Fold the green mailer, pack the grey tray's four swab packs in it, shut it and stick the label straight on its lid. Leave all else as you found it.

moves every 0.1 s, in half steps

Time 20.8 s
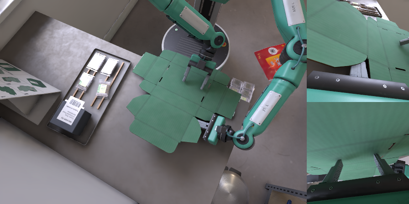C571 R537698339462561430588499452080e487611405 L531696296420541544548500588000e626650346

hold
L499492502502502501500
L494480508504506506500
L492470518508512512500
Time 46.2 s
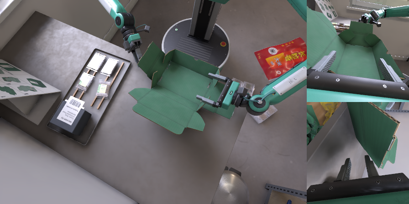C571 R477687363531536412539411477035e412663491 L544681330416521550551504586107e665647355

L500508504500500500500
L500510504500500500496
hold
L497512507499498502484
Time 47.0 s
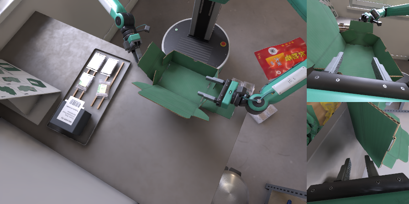C571 R477687363531536412539411477035e412663491 L544682331415521549551506586072e665648355

L497516512499500502500
L498514510497500501487
L497516512497502501500
L496516509497500503488
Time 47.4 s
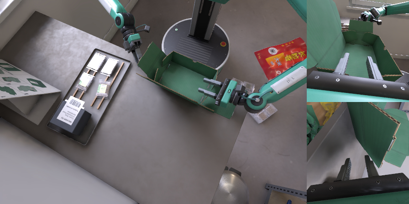C571 R477687363531536412539411477035e412663491 L543683332415521548551508586044e666649356

L496518509497500503500
L497516507495500502489
L496520509495500502500
L496518509497500503490
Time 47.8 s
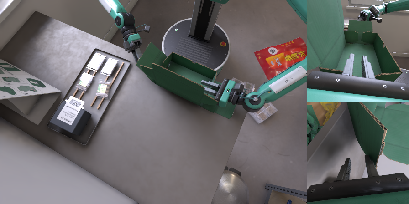C571 R477687363531536412539411477035e412663491 L543685333415521547551513585019e666650356

L498522510498500504500
L498518510499500502500
L498518508
L498516508500502500500
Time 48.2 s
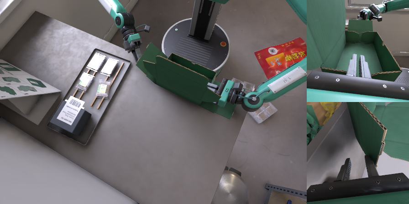C571 R477687363531536412539411477035e412663491 L542687334414521547550515585007e666651356

hold
L499514506502500501503
L499514506503500499503
L501514507503500499503
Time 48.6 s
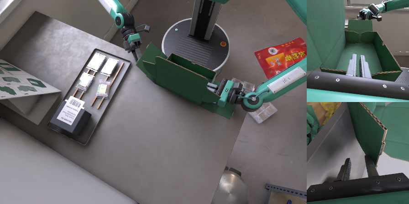C571 R477687363531536412539411477035e412663491 L542687334414521547551516585008e666651356

L501514507502500501503
L501516507502500501497
hold
L500512504
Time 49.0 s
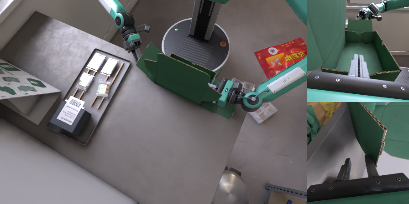C571 R477687363531536412539411477035e412663491 L542687334415521548551516584002e666651356

hold
L502510505503498499509
L502506505508498497500
L502504505512500492500
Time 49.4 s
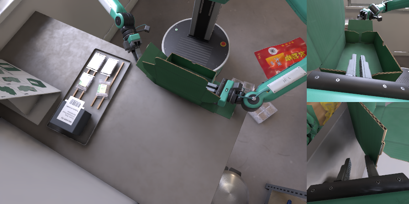C571 R477687363531536412539411477035e412663491 L542687334414521547551515585009e666651356

L502508505511500494500
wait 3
L500510504
hold
hold
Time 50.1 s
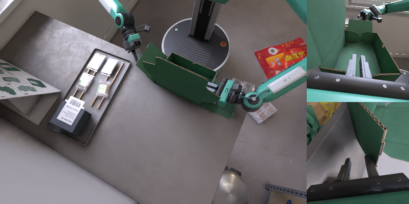C571 R477687363531536412539411477035e412663491 L542686334415521548551510586010e665650356

R524482487502500505517
R545468474506500511525
R556466468508500512500e510484421
R551476470508500512500e512486426
